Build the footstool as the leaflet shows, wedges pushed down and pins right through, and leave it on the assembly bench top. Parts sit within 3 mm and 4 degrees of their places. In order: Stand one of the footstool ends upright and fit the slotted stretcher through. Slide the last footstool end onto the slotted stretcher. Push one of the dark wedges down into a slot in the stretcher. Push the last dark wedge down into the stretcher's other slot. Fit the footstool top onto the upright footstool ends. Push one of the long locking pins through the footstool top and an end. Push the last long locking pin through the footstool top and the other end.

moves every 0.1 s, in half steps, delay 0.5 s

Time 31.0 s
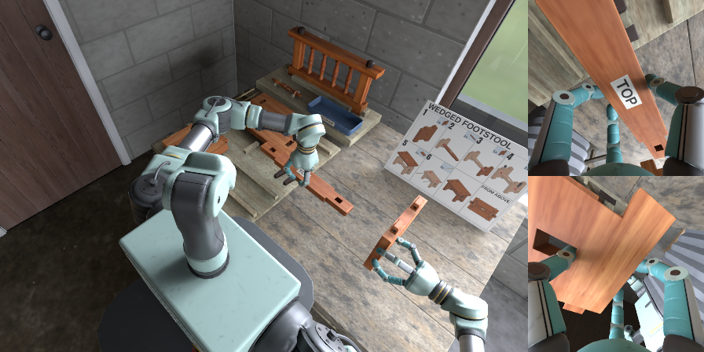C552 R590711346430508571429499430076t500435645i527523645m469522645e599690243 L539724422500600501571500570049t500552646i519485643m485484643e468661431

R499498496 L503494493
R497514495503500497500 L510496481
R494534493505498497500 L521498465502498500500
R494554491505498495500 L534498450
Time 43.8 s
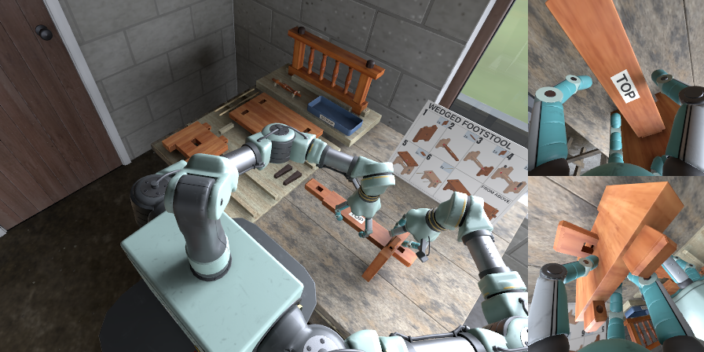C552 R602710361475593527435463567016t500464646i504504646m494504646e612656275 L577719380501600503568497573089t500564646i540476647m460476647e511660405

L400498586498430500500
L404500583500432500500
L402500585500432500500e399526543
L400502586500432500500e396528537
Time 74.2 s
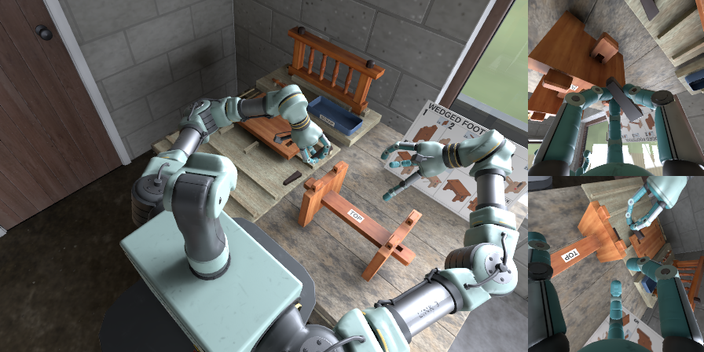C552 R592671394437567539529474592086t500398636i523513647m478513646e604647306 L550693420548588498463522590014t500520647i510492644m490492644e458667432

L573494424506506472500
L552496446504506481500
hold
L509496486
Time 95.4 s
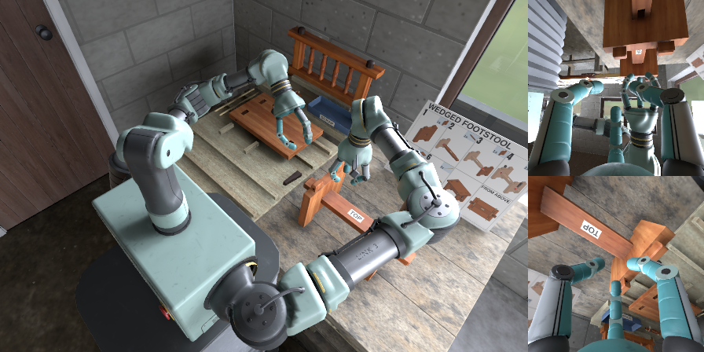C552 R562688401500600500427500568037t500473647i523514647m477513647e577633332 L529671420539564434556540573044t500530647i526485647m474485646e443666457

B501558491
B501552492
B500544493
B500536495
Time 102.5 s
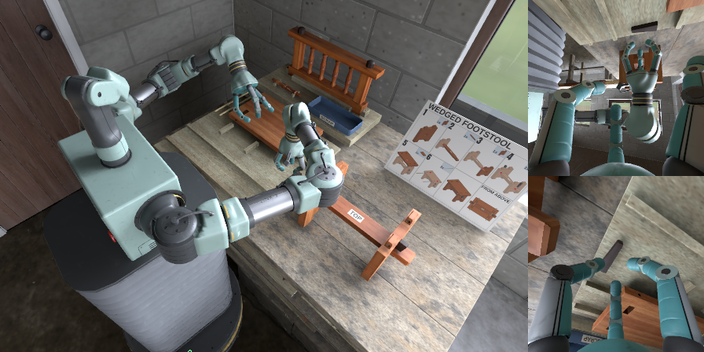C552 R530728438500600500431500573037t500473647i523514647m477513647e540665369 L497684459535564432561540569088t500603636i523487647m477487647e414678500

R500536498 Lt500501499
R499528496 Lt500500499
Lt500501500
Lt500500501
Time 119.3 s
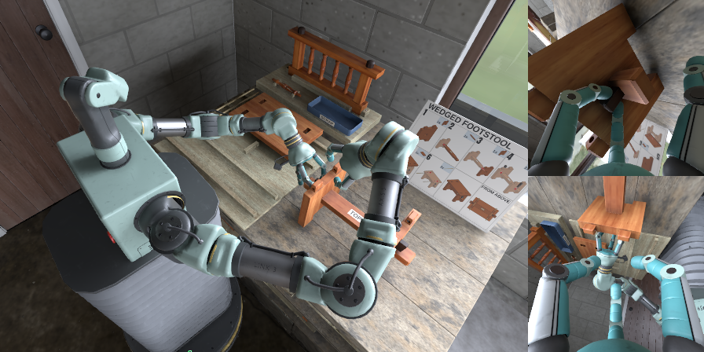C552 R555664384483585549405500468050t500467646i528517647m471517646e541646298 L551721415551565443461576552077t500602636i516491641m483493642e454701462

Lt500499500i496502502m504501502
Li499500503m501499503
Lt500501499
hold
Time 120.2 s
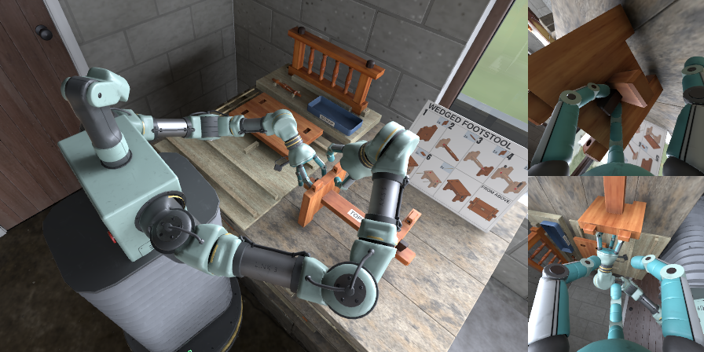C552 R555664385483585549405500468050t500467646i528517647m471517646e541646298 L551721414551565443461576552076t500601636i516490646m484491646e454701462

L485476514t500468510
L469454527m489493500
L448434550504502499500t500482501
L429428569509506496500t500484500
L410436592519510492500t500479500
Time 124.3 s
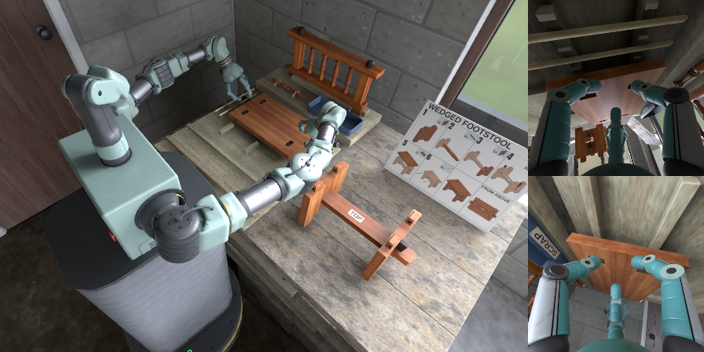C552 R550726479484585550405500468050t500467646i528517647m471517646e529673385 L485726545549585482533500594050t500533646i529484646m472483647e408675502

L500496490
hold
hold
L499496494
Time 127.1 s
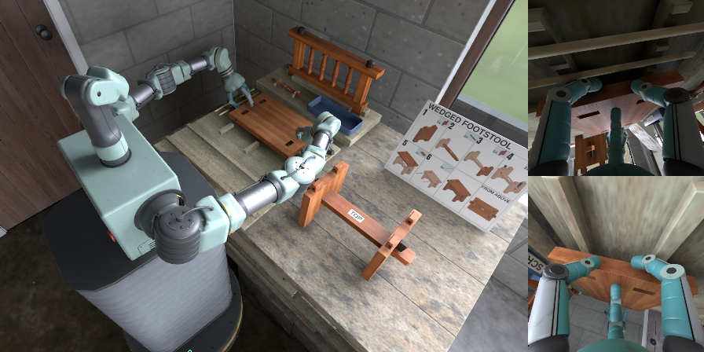C552 R548737481484585550405500469051t500466646i530516647m471516646e525679388 L487737542549586483533500594051t500534646i530486647m471483647e409681501

R480398439505498503500t500517496i482495495m514492495 L528400412499510496500t500484496i479507493m515509494e487480507
R482402420505498503500t500520494i479494493m515491493 L533400397t500481494i476508491m515509493
R485404411505498503500t500519495m511494496 L535404388497512495500t500482495i478507492m510505496
R486408407t500518496i482496495m506497498 L536406384497512497500t500484496i480506494m504502499
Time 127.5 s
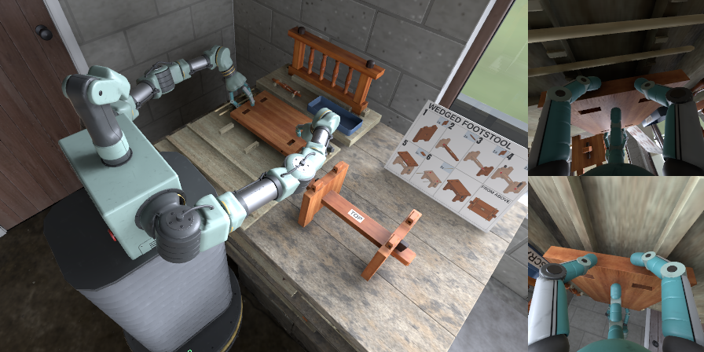C552 R549733481485586549404500471055t500460647i532513647m472516647e527676387 L488732541548586485530500595056t500539647i533486647m472484647e406679502

R486408407502496502500t500516496i483497495m503499499 L535408382497512497500t500486497i482504495m501500501
R483408405502496502500t500515496i484497496m501500500 L535406382497512497500t500487497i484503495m499499501
R483408405502498502500t500514497i486498496m500501501 L533408380497514497500t500488498i485502496m498498502
R485408405t500513497i487499497m499502501 L533408380t500489497i486501496m497497502
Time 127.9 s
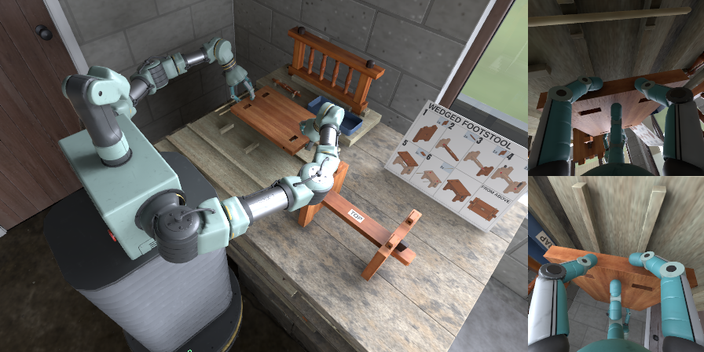C552 R549719469487586550404500473045t500461647i531512646m482509642e538671371 L490719530548586485531499595044t500538647i531488647m484491641e400676504

R486408407502496502500 L533408380497514497500t500490498i487501497m496497503
R486410407502496502500t500512497i488500497m498502502 L533408380t500490498i488500497m496497502
R481410406 L526410377499514496500i487500497
R473416406502496502500m498502502 L516414376t500488497i485500496m500499500
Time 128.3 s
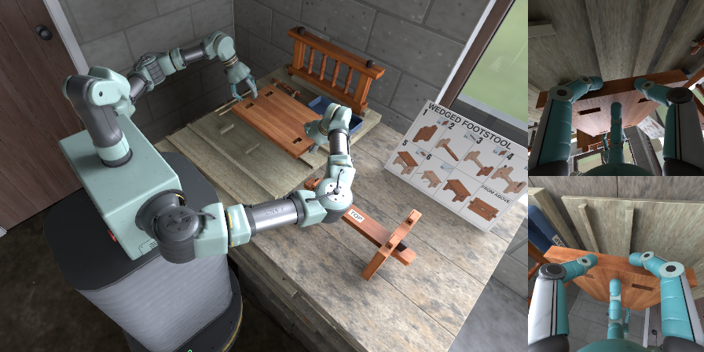C552 R551707454488586550403501476045t500461647i531511646m483509642e545665354 L493707516548586484533499594044t500539647i531489647m484492641e399672504

R457424405t500513497i488499497m499502501 L495422376t500486497i484500496m502501499
R439434409t500514497i487499497m500501501 L477434378497512497500t500485496i482501495m504502498
R426450422i485499496m501501500 L461450390t500483496i480502494m506503498
R425464439t500516497m502500500 L457464407i480503494
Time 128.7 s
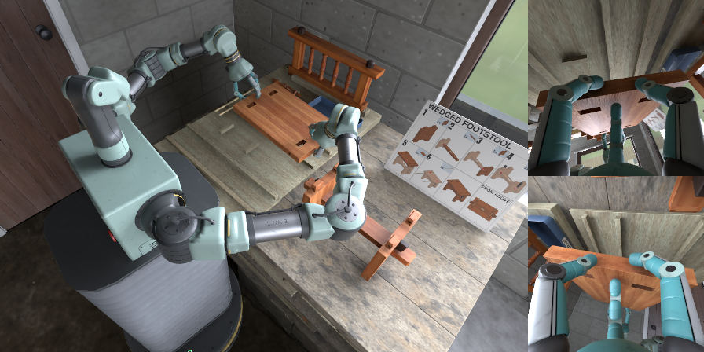C552 R552695438490586550402500479045t500461647i531511646m482509642e548659339 L497695502548586483535499594048t500540647i532490647m481489644e402667505

R437478465 L468476431t500482496
Rt500516496i484499496
hold
hold
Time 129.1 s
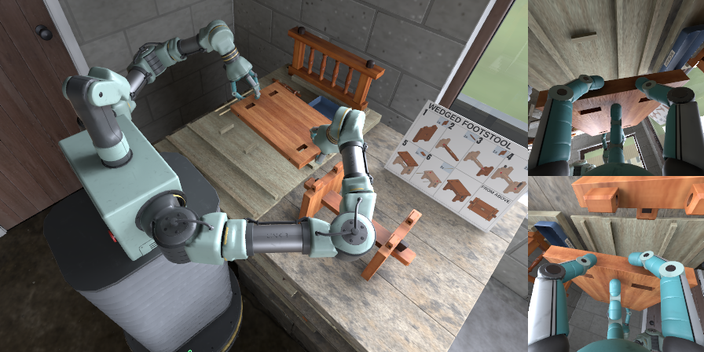C552 R547685422490586550402500481046t500460647i531510646m482509643e548654325 L493685487547586482537499593047t500540647i532491646m482490643e401663505

hold
R478492511504490501500
Ri484499496
hold
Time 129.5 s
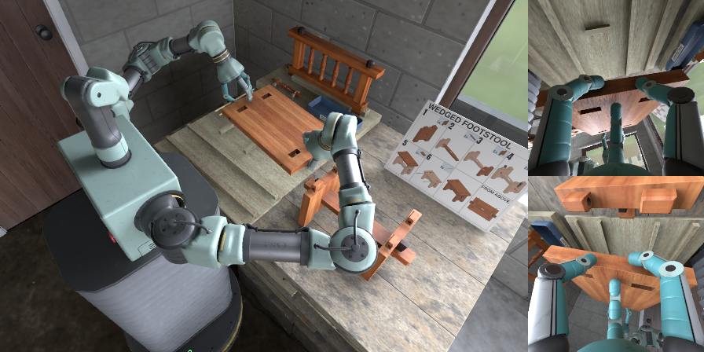C552 R542684416490586550402500481046t500460647i531510646m482509643e547654319 L488683481547586482537500593046t500541647i532491646m483490643e398662505

Rm503500500 Lt500483496i481502494m503501499
Rt500517496 B500495501
B500487501
B501477502
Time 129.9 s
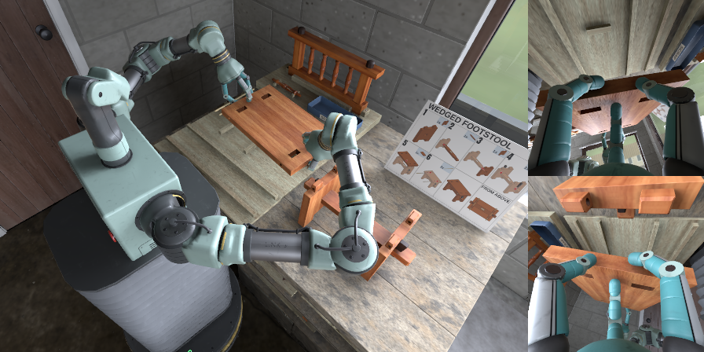C552 R542684416490586551402500481046t500460647i531510646m482508643e547654319 L488683481547586481537500593046t500541647i532491646m483491642e398662505

R487494505 B501467503
B501458504
Rt500516497i485499496m502501500 B501450505
B501443506
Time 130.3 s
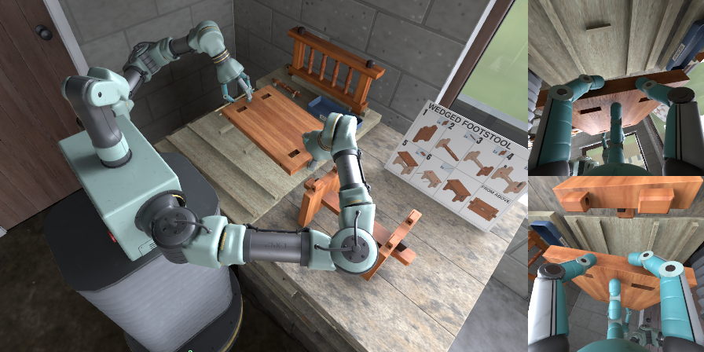C552 R543683416490586550402500481046t500460647i531510646m482508643e548654317 L489684481548586481537500593046t500541647i532491646m483491642e399662504

B501438506
Lt500482496i480502494m503501499 B502434506
B502431506
B502429507
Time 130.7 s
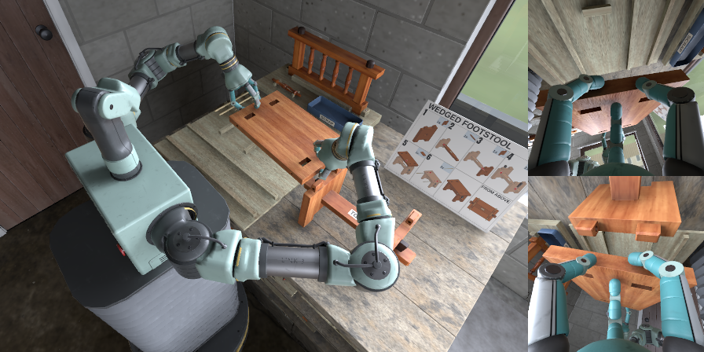C552 R554684404489586550402500480046t500460647i531510646m482508643e560654306 L499683468548586482536500593046t500541647i532491646m483491642e409662491

Ri486500496m501502500 B502429507
B502430507
B501433507
Ri485500496m501501500 B501437506
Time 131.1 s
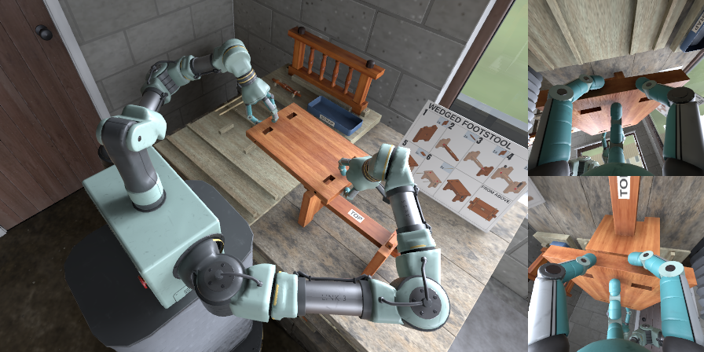C552 R570683386489586550402500478046t500460647i531510646m482508643e578654289 L515683449548586483534500594046t500541647i532491646m483491642e424662471

B502442505
Rt500517496i484499496m502501500 B502449505
B501457505
B500466504
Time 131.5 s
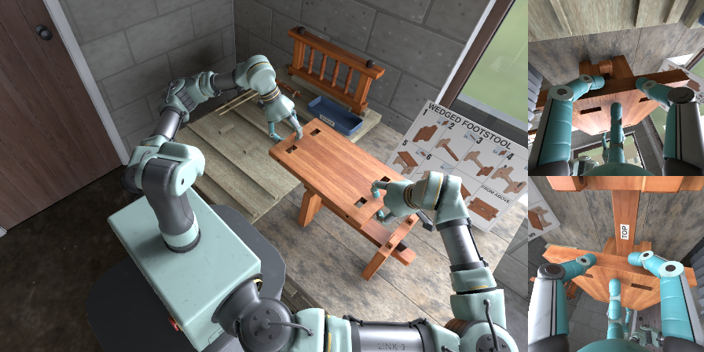C552 R590684367487586550403500476046t500460647i531510646m482508643e599654270 L532683429548586484532500595046t500541647i532491646m483491642e441662449

B500475502
B500484501
hold
hold
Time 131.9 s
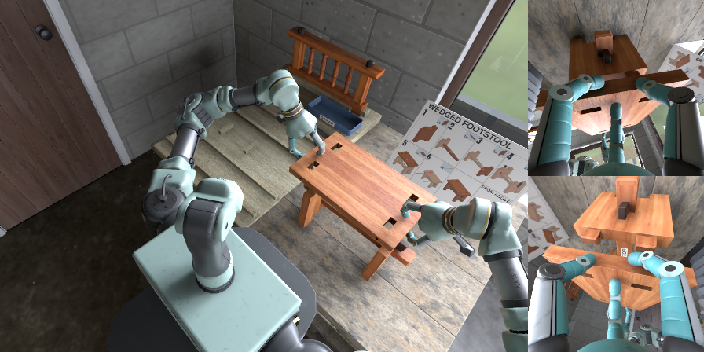C552 R604684353486586550403500474046t500460647i531510646m482508643e615654257 L546683414548586485531500595046t500541647i532491646m483491642e454662433

hold
hold
hold
hold
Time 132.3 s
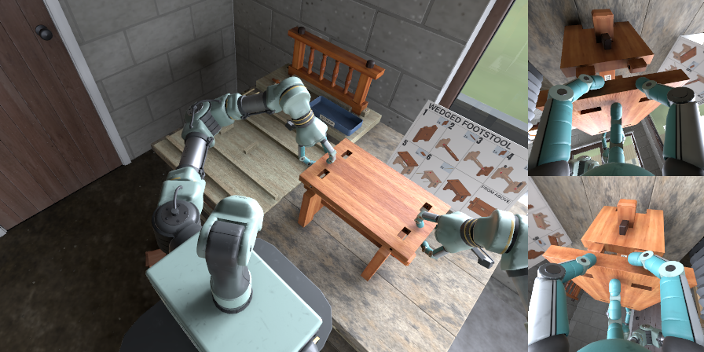C552 R609684348486586550403500474046t500460647i531510646m482508643e620654252 L550683409548586485530500595046t500541647i532491646m483491642e458662427

R481506514502490502500 L510504479500508498500
R478520521501488504500 L507518484498508498500
R477532528 L504532489496506501500
R476536530501486504500 L502534491
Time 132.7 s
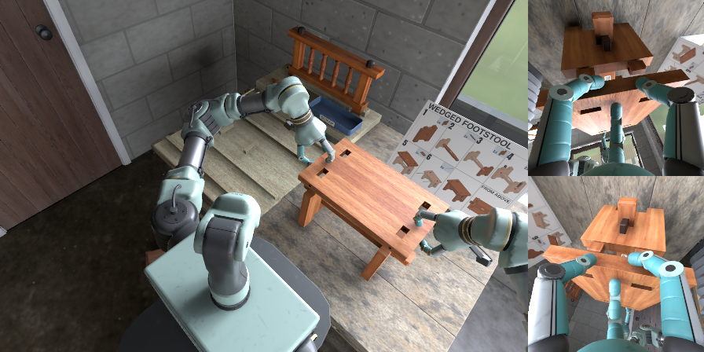C552 R608683349487586550403500474046t500460647i531510646m482508643e620654252 L550683410549586485530500595046t500541647i532491646m483491642e458662428

R477526526501488504500 L506524489
hold
hold
hold
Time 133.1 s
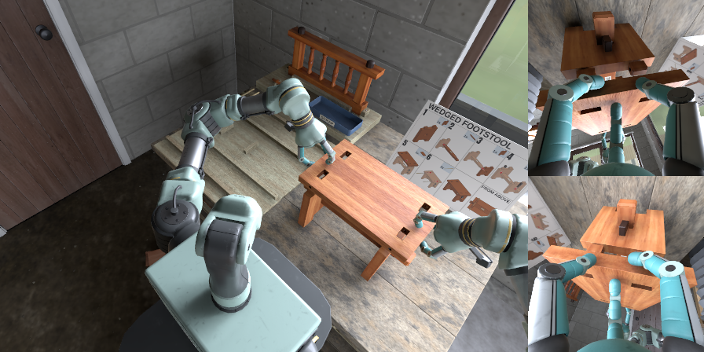C552 R608686350485586549404499473046t500460647i531510646m482509643e620656253 L550686410548586485529501596046t500541647i532491646m483491642e457664428

hold
hold
R477496515 L511498483
R477500517 L509502486
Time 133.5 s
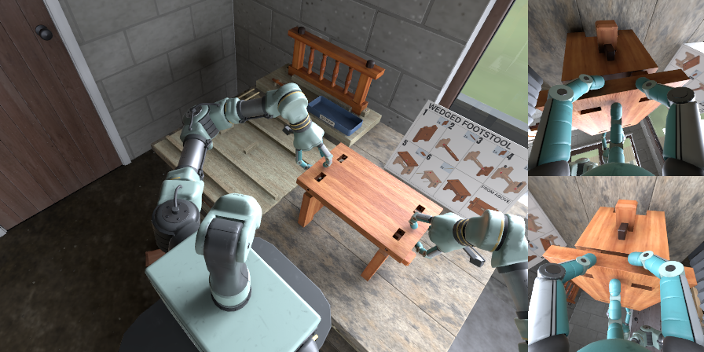C552 R608691351484586548404497473046t500460647i531510646m482509643e620658255 L549690411547587484529502596046t500541647i532491646m483491642e456666428

R475506518 L509508486
R475510516 L509512484
R476514513 L508516482
R478516513 L510518479
R478520511 L510522479
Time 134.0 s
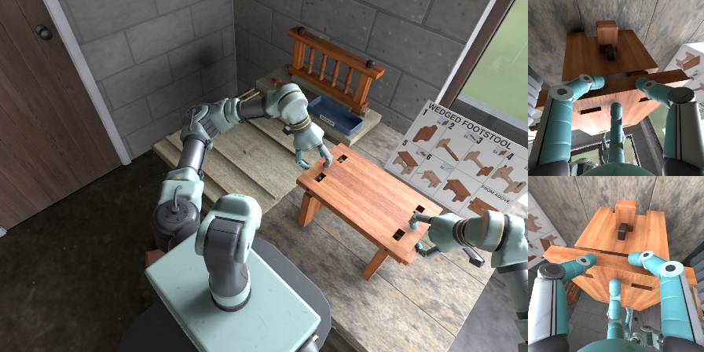C552 R608691351484586548404497473046t500460647i531510646m482509643e620658255 L549690411547587484529502596046t500541647i532491646m483491642e456666428

R478524511 L512526479
R478528511 L512530479
R478528511 L512528479
R478518511 L512520479
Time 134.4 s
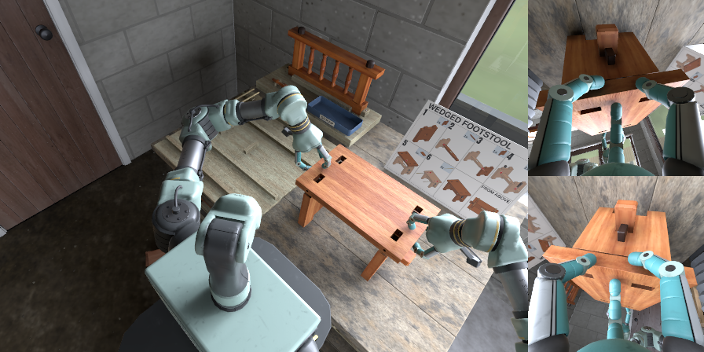C552 R608694352484586548404497473046t500460647i531510646m482509643e620659255 L548693412547587484529502596046t500541647i532491646m483491642e455668427

R478508511
hold
Lt500481495i480502494m505502499
Lt500480495i480503494m506502499
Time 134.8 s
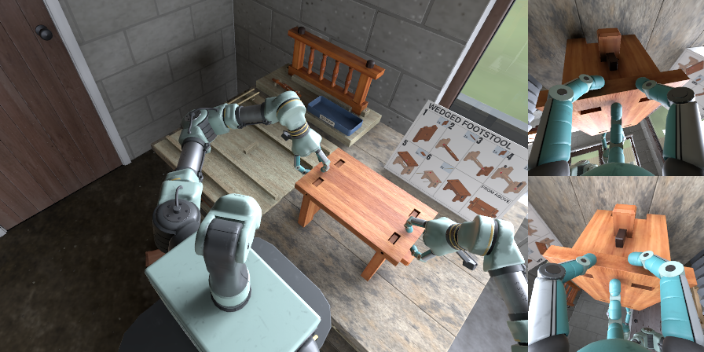C552 R608698352484586548404497473046t500460647i531510646m482509643e620662255 L548698412547587484529502596046t500541647i532491646m483491642e454671427

Rm504500500
R480506513t500517496i485498496m503500500 L510506481i480504494
R489502505t500514497i488500497m500502501 L502504489t500484497i485502496m501500501
R501498494t500508499i496504500m493506503 L492498500t500490498i494497499m493495503
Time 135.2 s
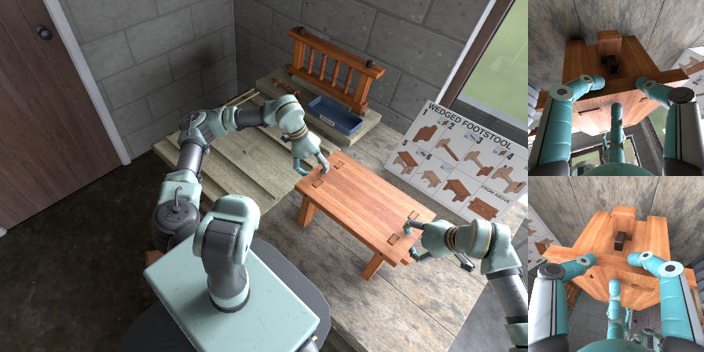C552 R608699352484586549404498472046t500460647i530510646m482509642e620663254 L548699412548586485529501596046t500541647i531491646m482491642e454671427

R510492481t500504500i501507501m488509504 L482492510t500495500i501493501m487491505
R517478474i503506501m487509504 L473478518i502492501m486491505
R518446471500496500500i503507501m491506502 L473446518t500499500i504493501m488492503
R515416476i501503500m497502500 L477416517i502495500m496497500
R509402484m499501500 L486402511i500498500
R506406490 L491406506t500501500m501501500
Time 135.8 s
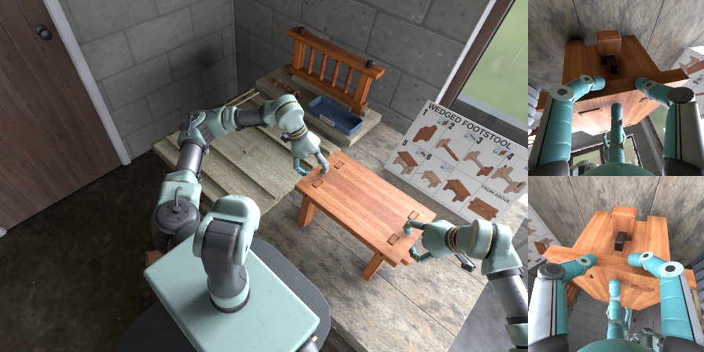C552 R608699352483586549405498470046t500462647i529512646m479511644e620663254 L548699413548586483531501595045t500538647i529490646m480490643e453671427

R503432495 L495432503
hold
L498482498
hold
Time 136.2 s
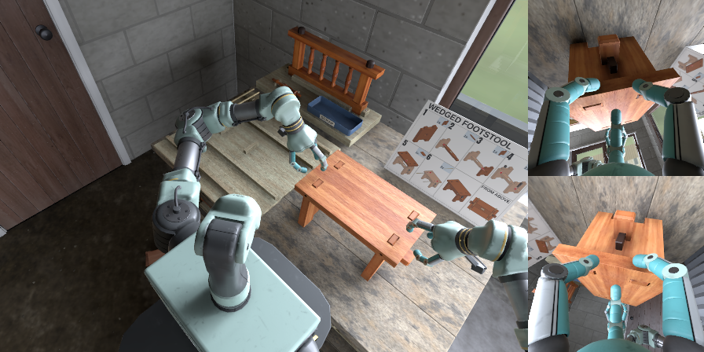C552 R611692348482586548405497468056t500464647i532518647m468518646e620658251 L544692415548586482532502595057t500535647i532482647m468481647e451666428

hold
hold
hold
hold
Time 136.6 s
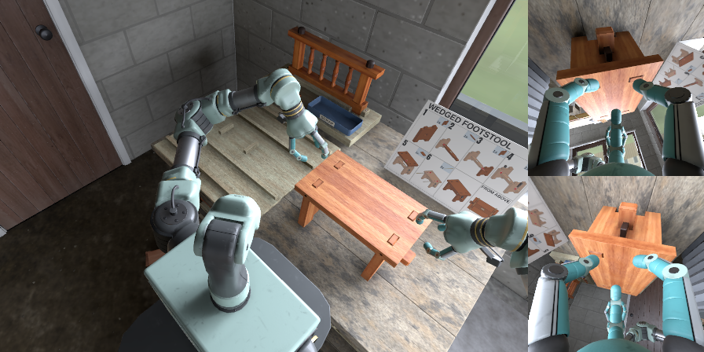C552 R611682348481586548405497468056t500464647i531518647m468518646e620654252 L544682416548586482533502595057t500536647i531482647m468482647e452661428

R500498498 L498498500
L498498502
hold
hold
R500498498
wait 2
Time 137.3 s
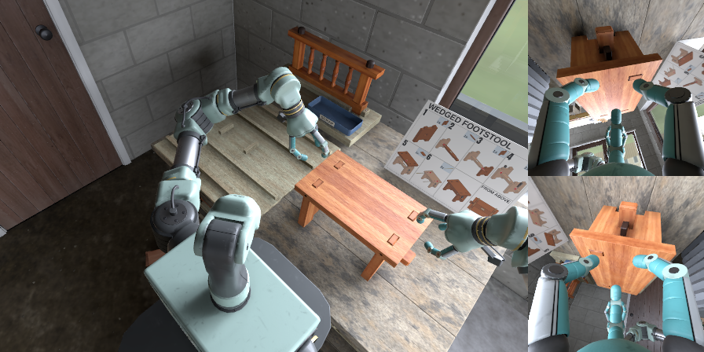C552 R611682347481586548405497468056t500464647i531518647m468518646e620654252 L544681416548586482533502595057t500536647i531482647m468482647e452661428

Lt500502501i502499501m498499501
Lt500513503i511493503m489493503
Lt500529504i525485503m475485503
Lt500536500i531482500m469482500
Lt500530498i529484497m471483497
Lt500517496
Lt500510497
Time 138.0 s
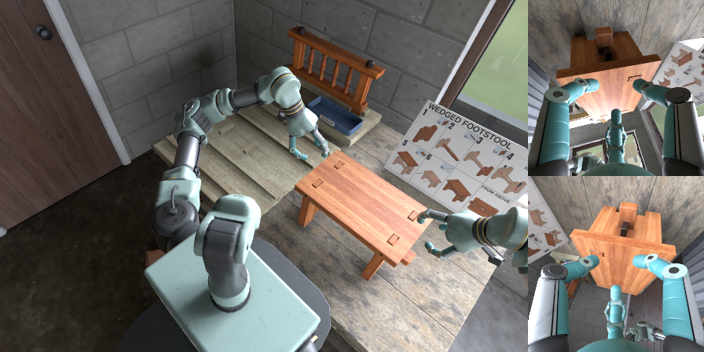C552 R612682347481586548405497468056t500464647i531518647m468518646e620654252 L544682417548586482533502595059t500538647i532481647m467481647e452661428

hold
Lt500502499
hold
Rt500498501i502501501m498501501
